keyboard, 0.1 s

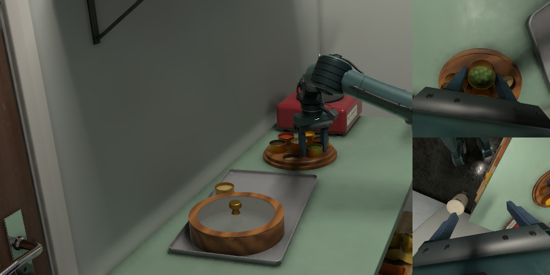R 659 415 1700, 0 100 0, -97 0 -22, 110. L 274 664 1654, 0 100 0, -93 0 -36, 61. Base. Camera 705, -3 34 94, 100 8 0

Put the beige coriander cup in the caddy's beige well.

L> r5
